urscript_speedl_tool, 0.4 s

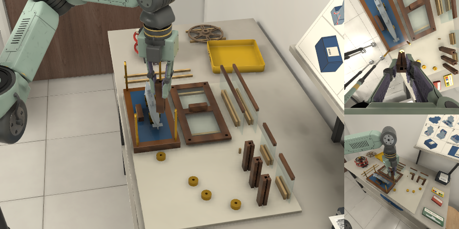R -30 661 936, 2 100 0, 97 -1 -25, 19. Base. Camera 891, 0 62 78, 100 0 0

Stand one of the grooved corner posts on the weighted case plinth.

speedl(in_tool([-0.019, -0.138, 0.011, 0.00, 0.02, -0.91]), a=5)
rq_move(254)
set_base([0.000, 0.000, 0.000])
